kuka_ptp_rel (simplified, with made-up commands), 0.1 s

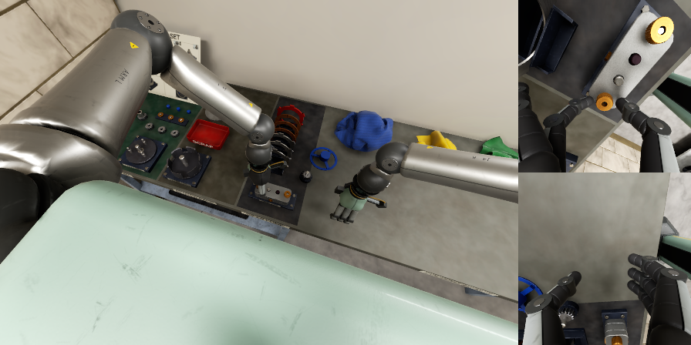R joints 80 37 -116 105 -60 -16 -24, 435 -186 930, 0 0 -100, -100 -1 0, 70, tips 0 -45 145, 23 43 147, 0 43 147, -23 43 147. L joints 89 22 -130 108 -51 -13 -158, 418 124 933, 1 0 -100, -86 -50 -1, 32, tips 0 26 145, 23 -102 129, 0 -24 147, -23 -103 129. Torso joints 931. Base. Head 19 62. Camera 117 20 1638, 44 15 -88, 33 -95 0

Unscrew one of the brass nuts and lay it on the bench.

R: GRIP(70.1)
L: GRIP(24.1)
L: SET_thumb({thumb_x 0.0, thumb_y -3.0, thumb_z 0.0})
L: SET_middle({middle_x 0.0, middle_y 2.9, middle_z 0.0})
